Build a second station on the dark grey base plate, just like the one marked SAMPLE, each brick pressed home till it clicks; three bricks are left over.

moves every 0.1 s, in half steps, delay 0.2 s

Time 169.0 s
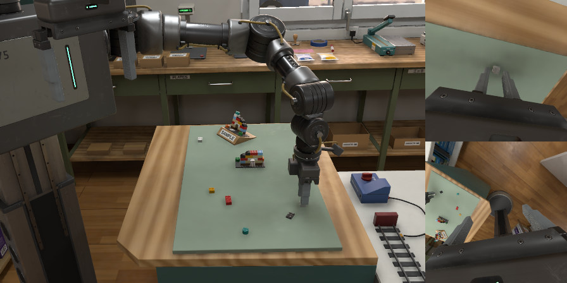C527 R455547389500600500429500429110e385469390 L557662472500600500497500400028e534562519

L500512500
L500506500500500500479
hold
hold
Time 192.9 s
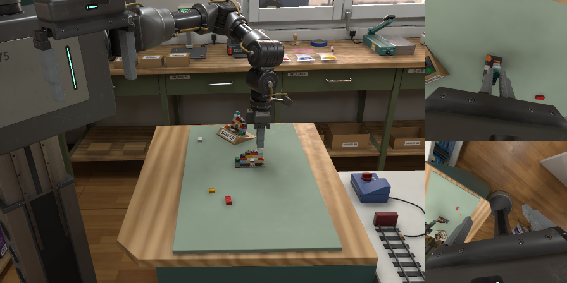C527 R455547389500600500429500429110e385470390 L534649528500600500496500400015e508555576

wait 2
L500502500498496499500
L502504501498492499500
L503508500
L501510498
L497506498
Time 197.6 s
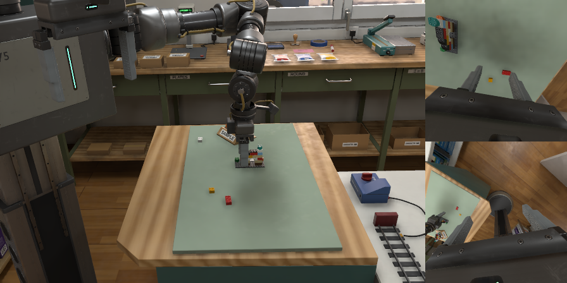C527 R455547389500600500429500429110e385470390 L518640492500600500500500400060e527552548

hold
hold
hold
hold
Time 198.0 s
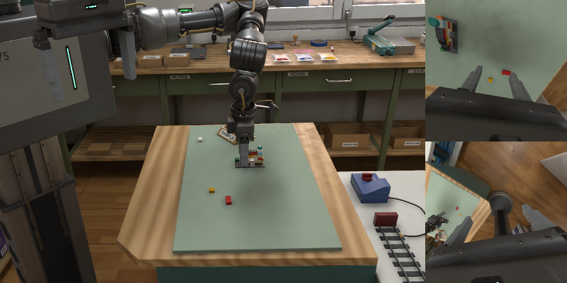C527 R455547389500600500429500429110e385470390 L518640492500600500500500400060e527551548

hold
hold
hold
hold
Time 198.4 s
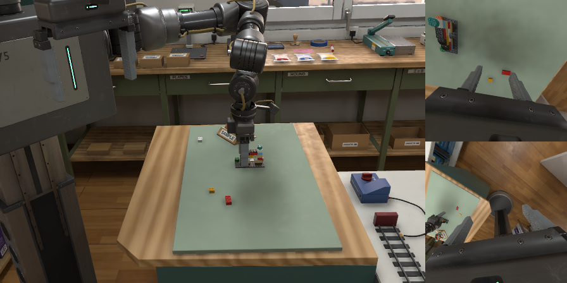C527 R455547389500600500429500429110e385470390 L518640492500600500500500400060e527551548

done
